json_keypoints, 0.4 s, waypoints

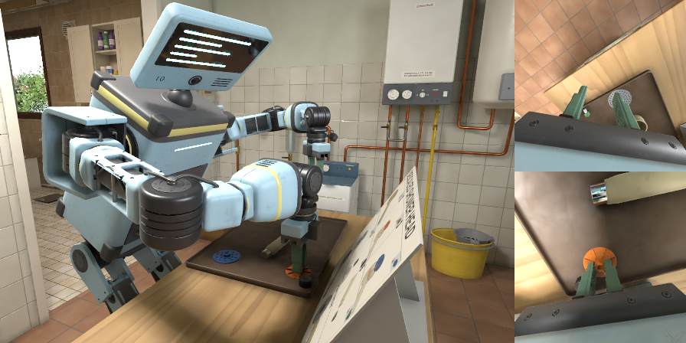R 508 -67 825, 0 1 -100, 7 100 1, 16. L 423 368 942, 0 1 -100, 71 -71 0, 46. Base. Camera 713 -724 1197, -42 88 -21, 90 43 0
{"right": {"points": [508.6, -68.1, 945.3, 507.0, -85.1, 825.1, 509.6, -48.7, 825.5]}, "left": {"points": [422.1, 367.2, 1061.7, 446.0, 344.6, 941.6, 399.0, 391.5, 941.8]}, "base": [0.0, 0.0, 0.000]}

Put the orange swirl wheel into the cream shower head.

{"right": {"points": [501.3, -48.2, 993.4, 500.1, -56.9, 873.3, 502.1, -37.0, 873.5]}, "base": [-0.2, 0.2, 0.000]}
